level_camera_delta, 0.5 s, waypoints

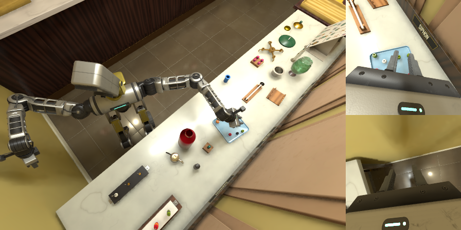R -726 935 95, -30 91 -27, -67 0 74, 45. L 464 945 356, 76 64 8, 10 1 -100, 27. Base. Camera 1905, 3 92 38, 100 -4 0

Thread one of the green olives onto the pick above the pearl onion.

R500500500 L537618511499489496500 B500500500
